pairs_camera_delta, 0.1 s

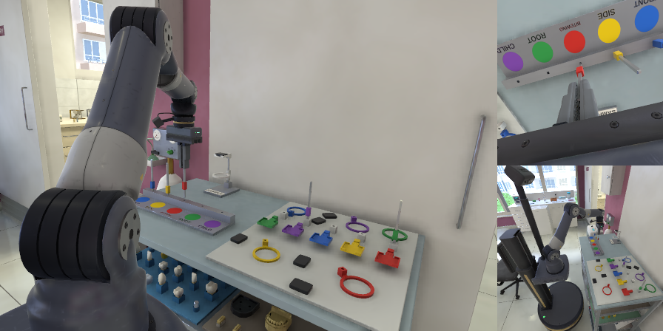R -204 -4 938, -4 97 24, -84 -16 52, 4. Base. Camera 383, 4 -97 -24

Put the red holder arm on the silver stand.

position x=-1 y=+7 z=+2 rotation rx=+0.0 ry=+0.0 rz=+0.0 grip=-4
